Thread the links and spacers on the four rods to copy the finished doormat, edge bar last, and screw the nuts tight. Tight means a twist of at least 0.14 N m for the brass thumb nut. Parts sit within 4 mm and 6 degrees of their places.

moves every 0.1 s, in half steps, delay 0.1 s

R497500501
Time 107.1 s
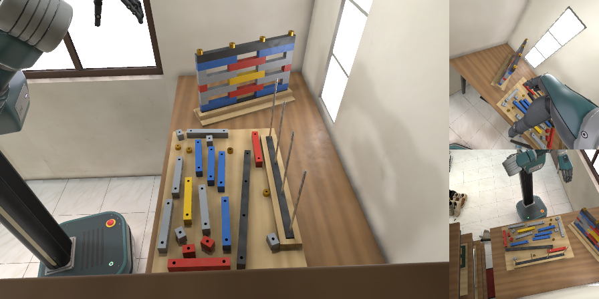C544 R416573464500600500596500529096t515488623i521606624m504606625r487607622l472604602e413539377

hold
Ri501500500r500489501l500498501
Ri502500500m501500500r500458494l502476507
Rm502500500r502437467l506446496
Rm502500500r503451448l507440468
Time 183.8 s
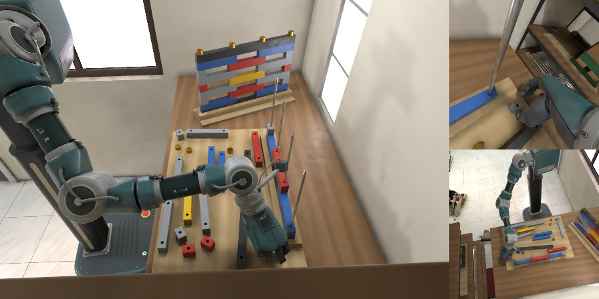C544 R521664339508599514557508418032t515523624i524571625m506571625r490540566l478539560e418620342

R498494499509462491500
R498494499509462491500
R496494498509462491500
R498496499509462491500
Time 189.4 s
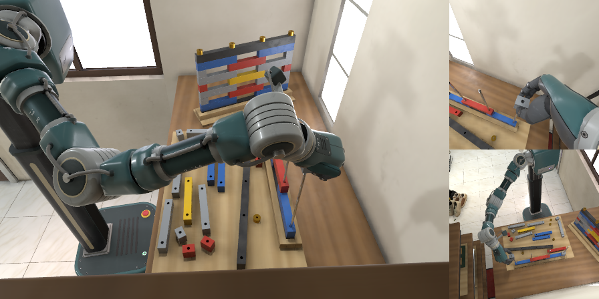C544 R535603352499591541600500504017t515530624i524561626m506562625r490542556l478542551e435592334

R497500501500502500500
R497502501500506500500
R499506502501508498500
R499510502
R499512502
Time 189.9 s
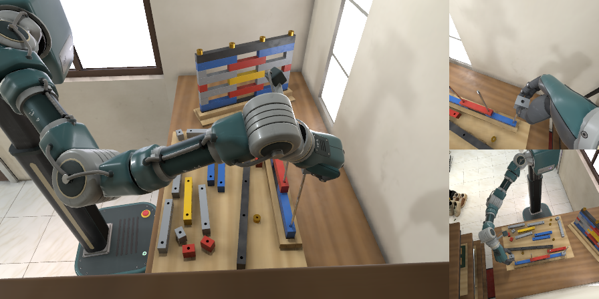C544 R535605352501591542600499500017t515530624i524561626m506562625r490542556l478542551e434593333

R496514503
R496516503
R496516503
R496514503
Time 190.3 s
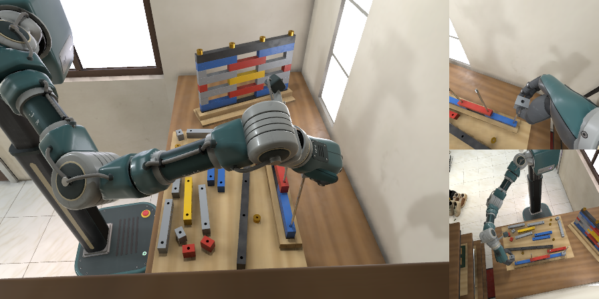C544 R535608351501591542600499500017t515530624i524561626m506562625r490542556l478542551e433594334

R496510503
Rt503518495r500501500
hold
hold
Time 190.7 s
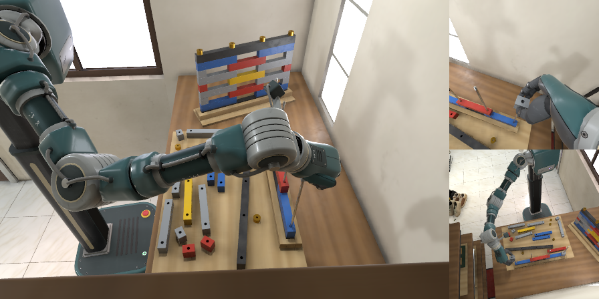C544 R535610352501591542600499500017t515530624i524561626m506562625r490543556l478542551e433595334

R496516503
R496536503
R496560503
R497574501
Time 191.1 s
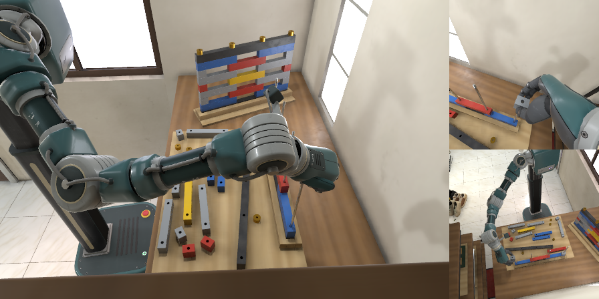C544 R535615352501591542600499500017t515530625i524561626m506562625r490543556l478542551e431598334

R497584501
R496588503
R496590503
R496588503
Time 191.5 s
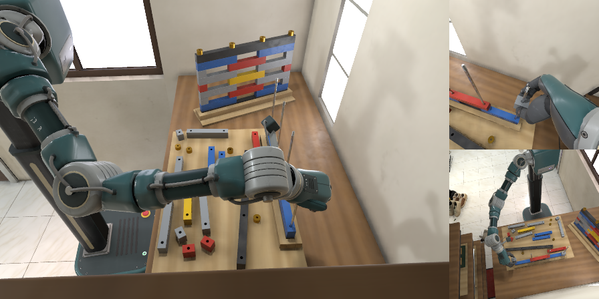C544 R535633352501591542600499500017t516530625i524561626m506562625r490543556l478542551e429604336

R496588503
R497586501
R497578501
R497564501
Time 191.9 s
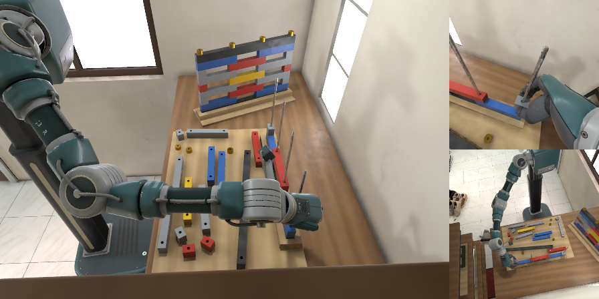C544 R535651351501591542600499500017t516530625i524561626m506562625r490543556l478542551e429610341

R496544503
R496528503t501514496i499492498m500495498
R496512503t500505499i500497499m500498499
R497504501t500499500i500501500m500501500
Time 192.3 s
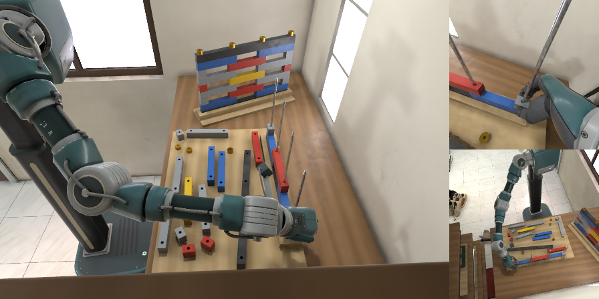C544 R536660352501591542600499500017t515529625i524561626m506562625r490543556l478542551e429612343

Rt500499500m500501500
Rt500498500i500502500m500502500
Rt500498500i500502500m500502500
Rt500495500i500507500m500505500r500499501l500499501
R496498503t500495500i499508500m500506500r500500503l500500503
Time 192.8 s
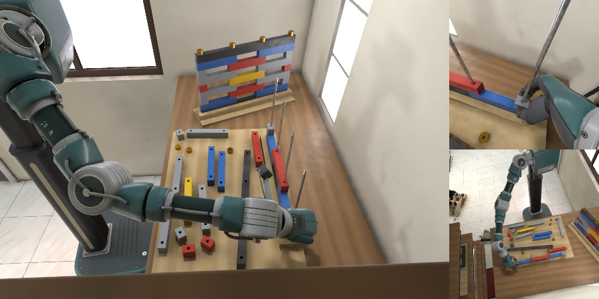C544 R536661351501591542600499500023t515526625i524564626m506565625r490543556l478542551e429612343

Rt500497500m500505500r500499504l501498505
Ri500502500l501499503
R498492499r500497504l501498504
R498476492r500498504l501499504
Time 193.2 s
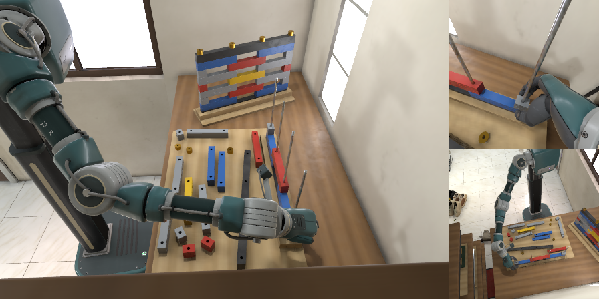C544 R535661352501591542600499500034t515522625i524571626m506571625r490542560l478540555e429612343

R497462485495500502500
R497462480484498500500r500500502
R497470480473498499500r500500502l500500501
R497476480466496500500e500478479
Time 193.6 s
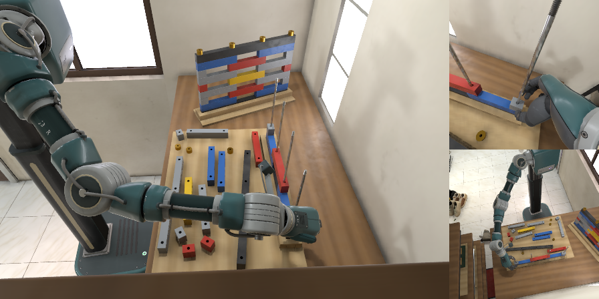C544 R536655348500594535600499501034t515522625i524571626m506571625r490540565l479539559e429609340

R490478481466496500500
R471480482469496499500
R444486490477498501500
R415488497
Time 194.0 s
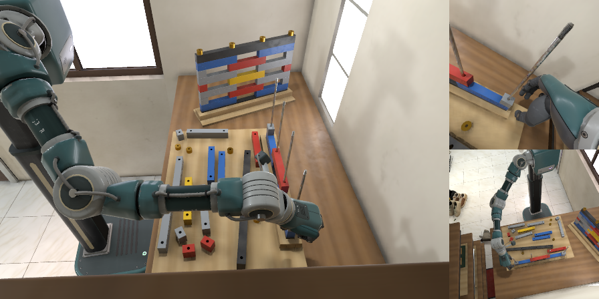C544 R532651343500599513600499503034t515522625i524571626m506571625r490540566l479539560e423606332

R397490512497500501500
R396496536498500499500
R405502560
R417508575499500502500
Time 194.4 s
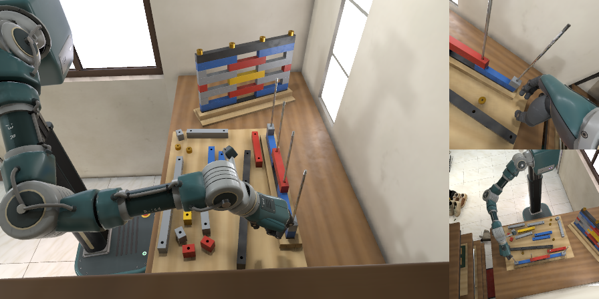C544 R512650347500600509600499503034t515522625i524571626m506571625r490540566l479539560e405603321

R424508584497500501500
R425510586497500501500
R423510586
R422510583497500501500
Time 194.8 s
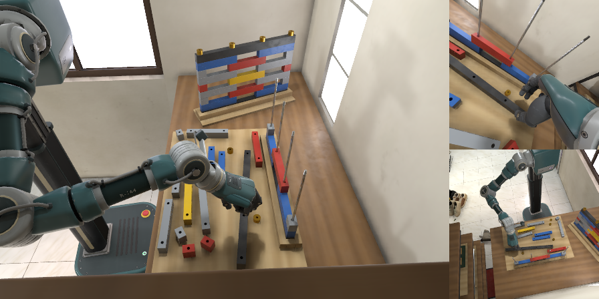C544 R497652363500600507600499503034t515522625i524571626m506571625r490540566l479539560e398605320

R424510584
R424510584497500501500
R424510584497500501500
R424510584496500503500
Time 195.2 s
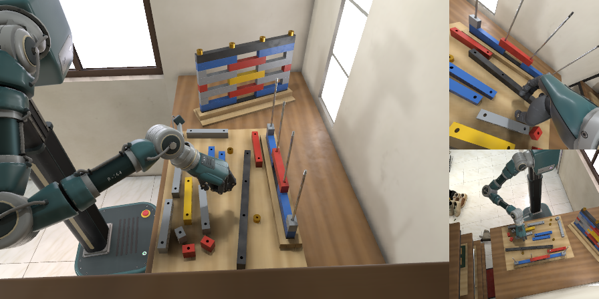C544 R481654380500600505600499502034t515522625i524571626m506571625r490540566l479539560e393612323

R426510585
R426512585496498500500
R425518582
R429528575497500501500
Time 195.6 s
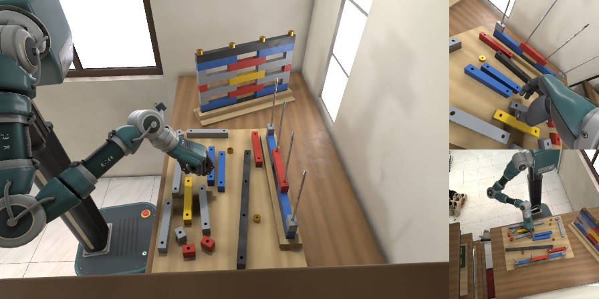C544 R466657397500600502600500503034t515522625i524571626m506571625r490540566l479539560e389622332

R437538561497500501500
R455544539
R474538518
R488522505
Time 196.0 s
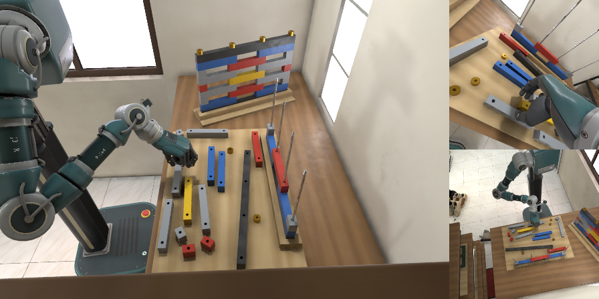C544 R455664408500600501600500503034t515522625i524571626m506571625r490540566l479539560e384628338

hold
hold
hold
R496514503
R494530503
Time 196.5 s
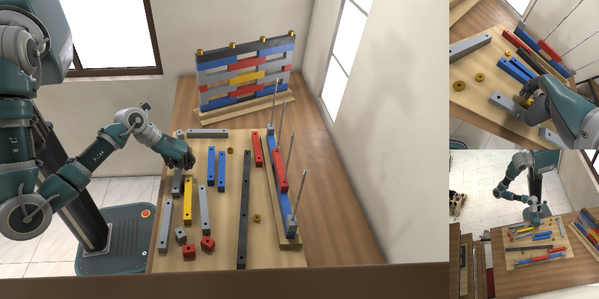C544 R455666408500600501600500503034t515522625i524571626m506571625r490540566l479539560e383629338

R489540503e488496498
R490540501t500504500i500495500m500497500
R491534500t500506500i500492500m500495500
R493524501t500506500i500492500m500495500
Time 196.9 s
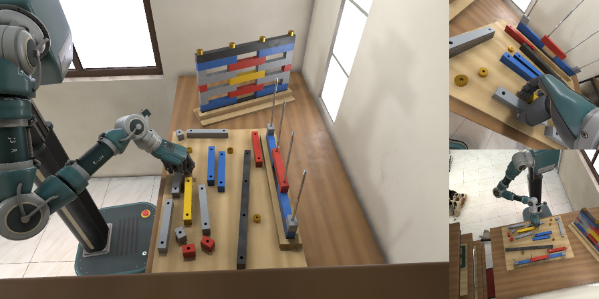C544 R453674408500600501600500503029t515524625i524568626m506569626r490540566l479539560e380628338

Rt500506500i500492500m500495500
Rt500505500i500497499m500495500
Rt500500499m500495500
Rt500503499i499495499m500499500
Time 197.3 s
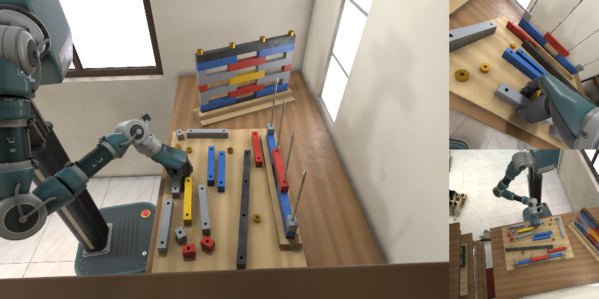C544 R453676408500600501600500503019t515529625i524563626m506563626r490540566l479539560e379629338

R499498502t501510497i499491498m500497498r500501499l500500499
R502482501t501517495i498490497m500495497r500500497l501500497
R508462502t502521494i498489497m500493497r500500497
R519438506r500500497l501501497
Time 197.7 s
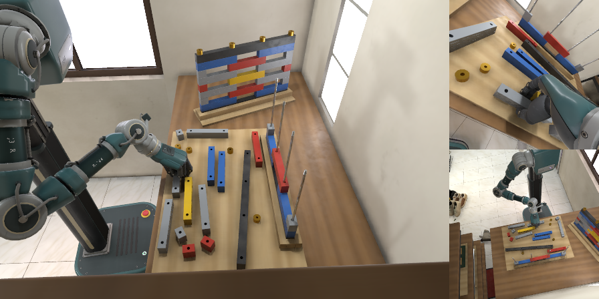C544 R453674408500600501600500503017t514529624i524561626m506563625r490540564l479539558e381628338

R531424510m499492497r500500497l501500497
R549418518t503518494i498488496r500500497l500500498
R564418524r500500497l500500498
R573420529e595510543
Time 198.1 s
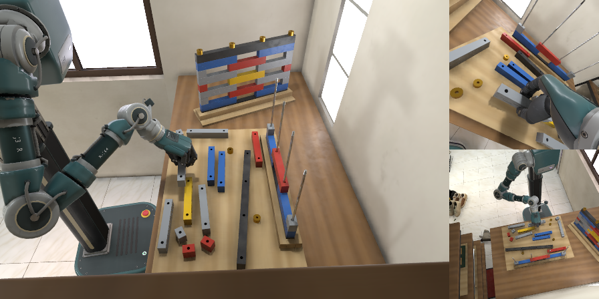C544 R461659410500600501600500503017t514530624i524561626m506563625r490540560l479539555e393631343

R574422532r500501498l500501498e597504547
R575424530e597498551
R574422532e595490552
R573424529r500501498l500501499
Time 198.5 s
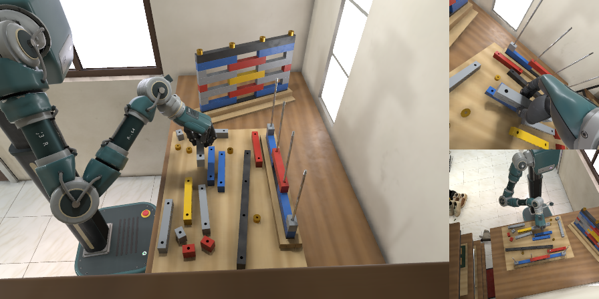C544 R477643416500600501600500503017t514530624i524561626m506562625r490541558l479540553e413631354

R575422530
R575424530
R574422532r499502499l500501499
R572422531
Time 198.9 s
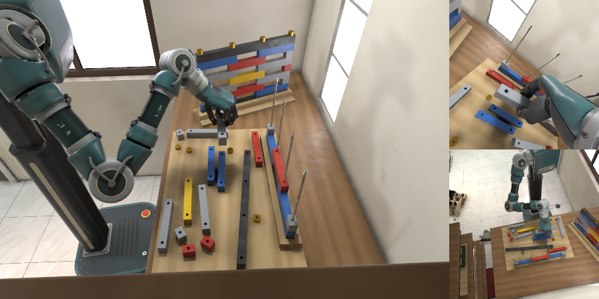C544 R493628422499600501600501503017t514530624i524561626m506562625r490541556l478541552e431625365

R573422529
R573424529
R573424529
R578428529
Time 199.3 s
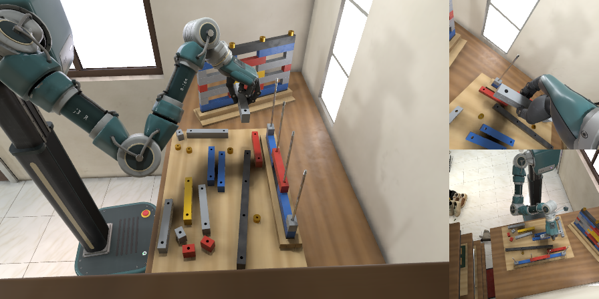C544 R508612428499600501600501503017t514530624i524561626m506562625r489543556l478542551e446613376

R581436527
R580458521t504519494
R573480513
R553502507
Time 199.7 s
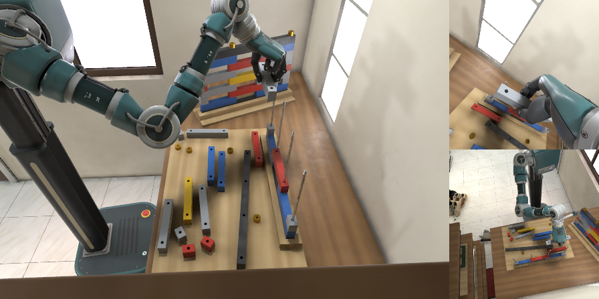C544 R525601432499600501600501503017t515530624i524561626m506562625r489543556l478542551e455602384

R533514502
R513514501
hold
hold
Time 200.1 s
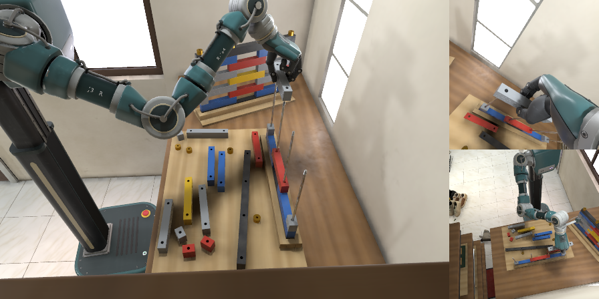C544 R532603433500600501600500503017t515530624i524561626m506562625r489543556l478542551e455601385

hold
hold
hold
R499504502499504497500
R499508502498508495500
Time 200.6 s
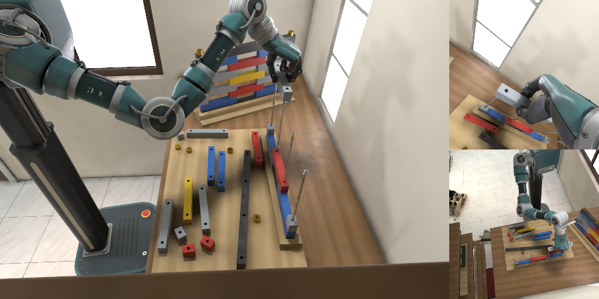C544 R532604432500600501600500502017t515530624i524561626m506562625r489543556l478542551e455601385

R496510503
R496504503499502497500
R497506501
R497510501
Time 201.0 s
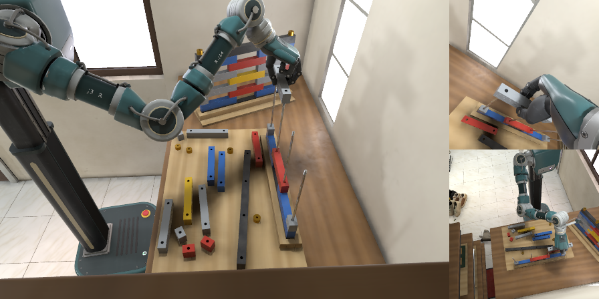C544 R532605433503600500600497500017t515530624i524561626m506562625r489543556l478542551e454603385

R497514501
R496516503
R496516503
R497514501
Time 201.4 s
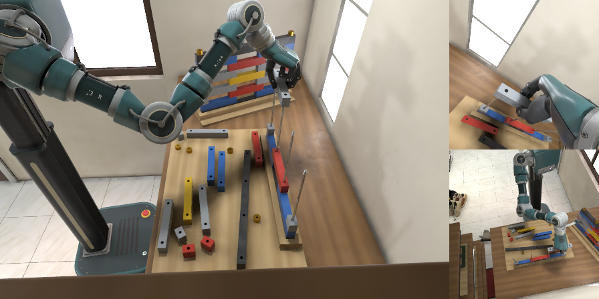C544 R532609433502600500600498500017t515530624i524561626m506562625r489543556l478542551e453604385

R497508501
hold
hold
hold
R496516503
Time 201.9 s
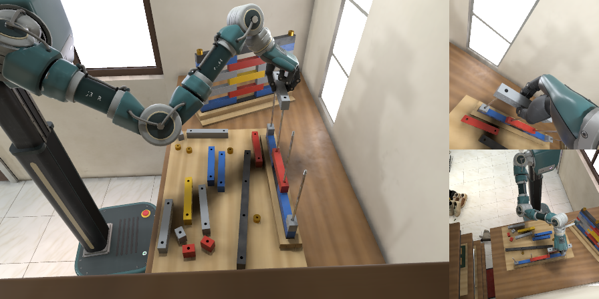C544 R532610433502600500600498500017t515530624i524561626m506562625r489543556l478542551e453605384

R496538503
R497564501e482526488
R497578501e478532486
R497588501e474536490
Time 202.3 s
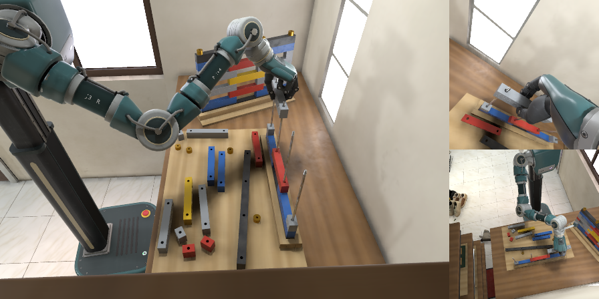C544 R532622432502600500600498499017t515530624i524561626m506562625r489543556l478542551e450610382

R496592503e473536494
R498592504
R497592501
R497582501
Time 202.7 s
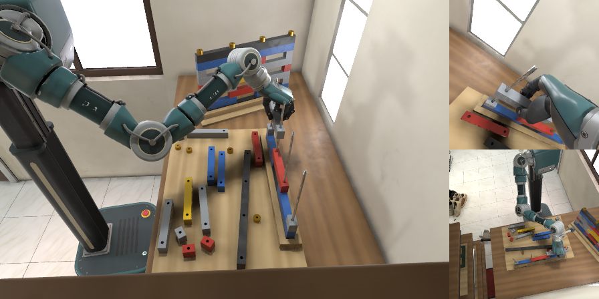C544 R532641433502600500600498499017t515530624i524561626m506562625r489543556l478542551e444617382

R496568503
R496548503
R497530501t503514496i498491497m500494497
R497514501t501505499i499497499m500498499
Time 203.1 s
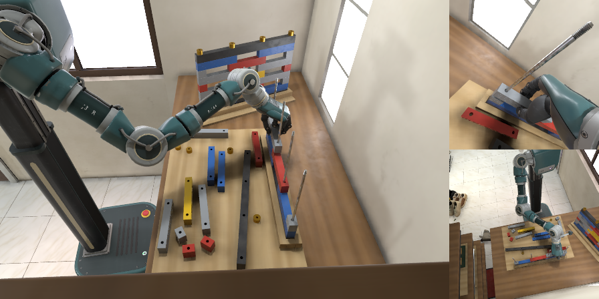C544 R532653433502600500600498499017t515530624i524561626m506562625r489543556l478542551e441621382

R497506501t500499500i500501500m500501500
Rt500499500i500501500m500501500
Rt500499500i500502500m500502500
Rt500498500i500502500m500502500
Rt500495500i500506500m500505500r500499501l500499501
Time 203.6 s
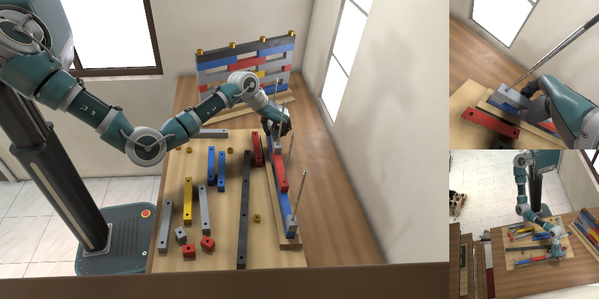C544 R532654433502600500600498499021t515527625i524564626m506564625r489543556l478542551e441621382

R499498502t500493500i500509499m500506500r500499502l500500503
Rt500497500i499506499r500498506l500499504
Rr500499504l501498506
R497494501r501497504
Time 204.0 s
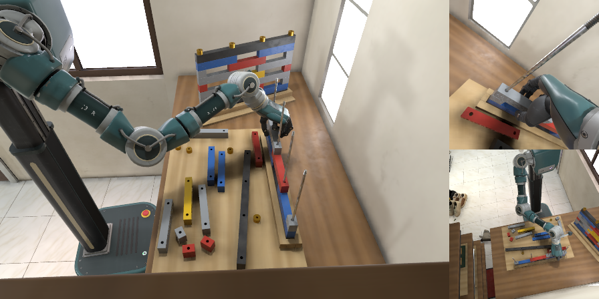C544 R532654433502600500600498499034t515522625i524571626m506570625r490541560l478541554e441621382

R498478504500498500500r501498503l501500502
R493460505501496503500i500499500r500499503l501500502
R469448506500494504500
R442450502
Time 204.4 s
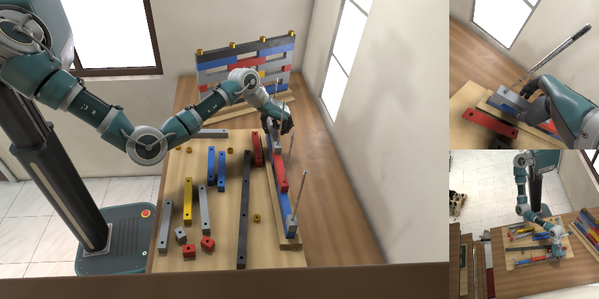C544 R532649433501600501600499501033t515523625i523571625m506571625r490539564l479540558e442620381

R414468494499496502500r500501501l500499501
R400484482t500502500i500499500m500499500r500501502e458528447
R402500458499498502500t500506499i500497499m500497499r500501500l500500499e449526431
R413508434499496502500t500501500i500499500m500499500r500500501l501500500
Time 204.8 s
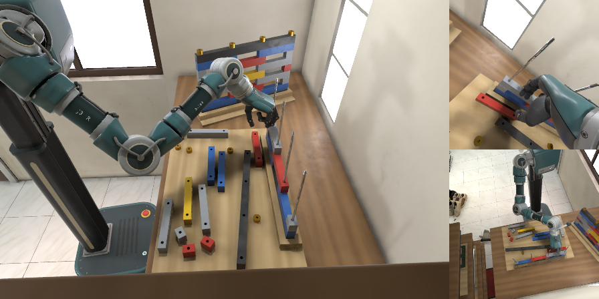C544 R514643431501600500600499504031t515524625i523570625m506570625r490540566l479539560e434625371

R427516416501496503500
R436518410501496503500l500500501
R437518408499494502500
R437516408500494500500
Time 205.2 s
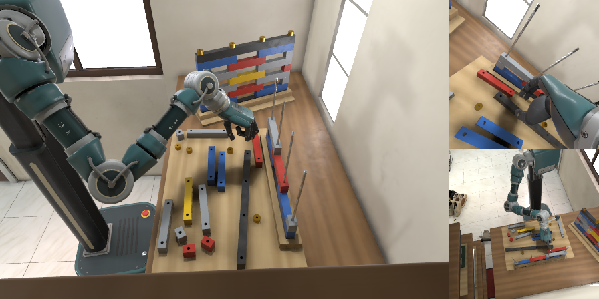C544 R500646413500600500600500506030t515524625i523569625m506569625r490540566l479539560e419627352

R438516409500494500500
R439518407
R439520407499496502500
R440522410501494503500
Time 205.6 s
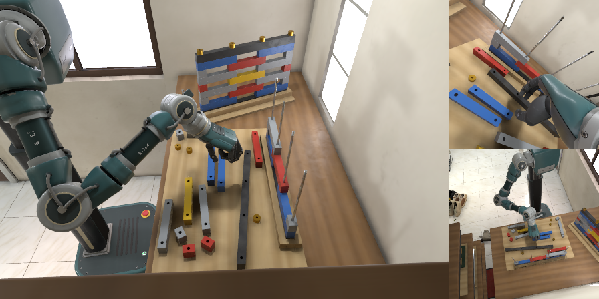C544 R487650394500600500599500510030t515524625i523569625m506569625r490540566l479539560e402620333

R446536420502494501500
R453550435500496500500
R468556459
R484548480
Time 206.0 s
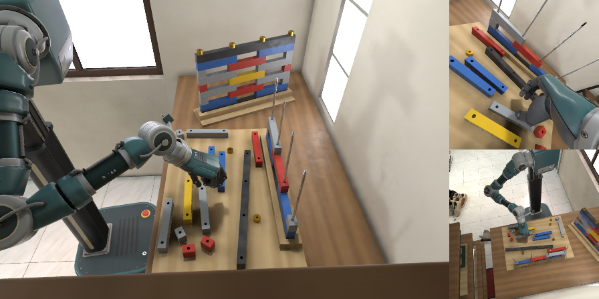C544 R477658378500600501599500514030t515524625i523569625m506569625r490540566l479539560e387612323

R494530494
hold
hold
hold
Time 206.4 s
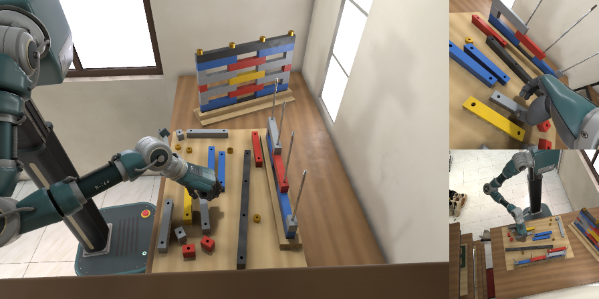C544 R476663377500600501599500513030t515524625i523569625m506569625r490540566l479539560e385612323

R499514502
R499528502
R496540503
R495540502t500504500i500497500m500497500
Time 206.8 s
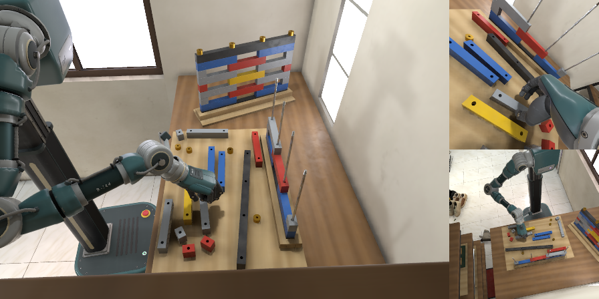C544 R476668377500600501599500513030t515524625i523569625m506569625r490540566l479539560e384615325

R496536500t500506500i500495500m500495500
R497524501t500506500i500495500m500495500
Rt500505500i500495500m500495500
R499502502t500500499i500495500m500495500
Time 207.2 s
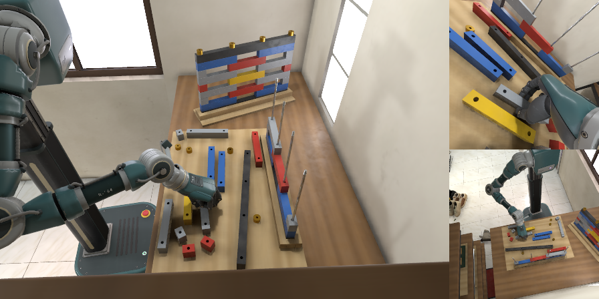C544 R476674377500600501599500513020t515529625i524564626m506564626r490540566l479539560e383617326

Rt500502499i500499499m500499499
Rt501510497i500497498m500497498r500501499l500500499
R497496501t502517495i499495498m500495497r500500497l501500497
R499478502t502519494i499492498m500493497
R503456504m499492497r500500497l501501497
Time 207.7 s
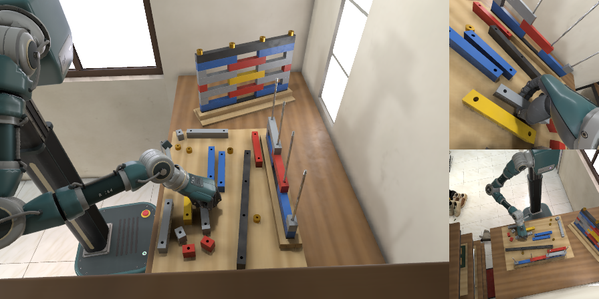C544 R476674377500600501599500513017t515531624i524563625m507563625r490540564l479539558e383616326

R511430501t501516496r500500497l501500497
R523412499r500500497l500500498
R541402495500502500500t501516495m500492497r500500497l500500498
R556400494500504500500
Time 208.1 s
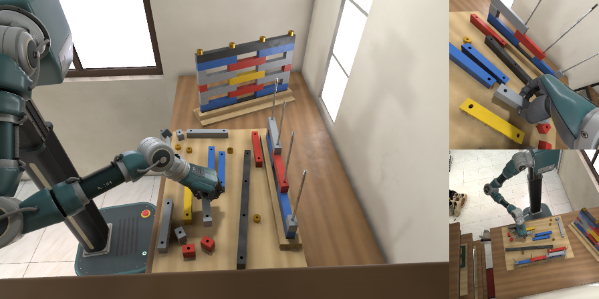C544 R479659376500600501599500513017t515531624i524563625m506563625r490540561l479539555e390611323

R566402493500506500500r500501497l500501498
R568402492
R568402492500504500500
R567402491500504500500t502516495r499501499l500501498
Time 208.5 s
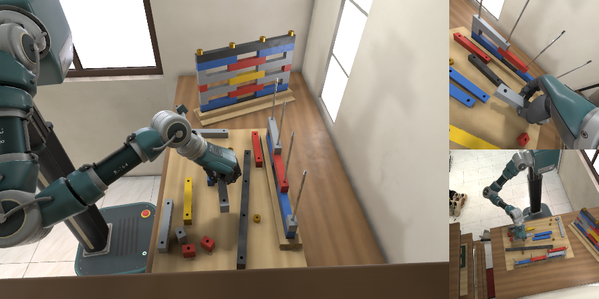C544 R493639374500600501599500510017t515531624i524563625m506563625r490541558l479540553e405607324

R566404493500504500500
R566402493500504500500
R566402493501504498500i498491497r500501499
R566404493499506497500
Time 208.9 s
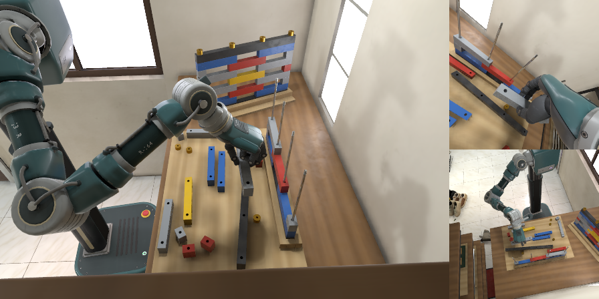C544 R507619372499600501600501507017t515531624i524563625m506563625r490541557l478541551e421603329

R570406493
R574414495498504499500
R577438497
R578466500
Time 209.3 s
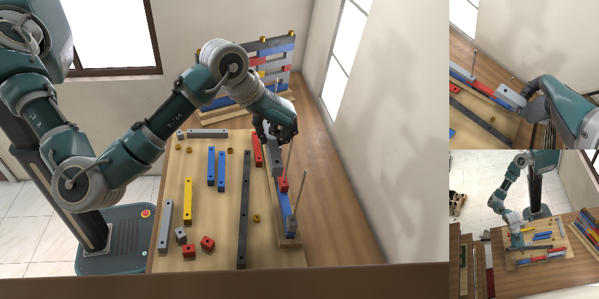C544 R522601370500600501600500504017t515531624i523563625m506563625r490542556l478541551e437595338

R559494501501502498500
R537510502
R515512502
hold
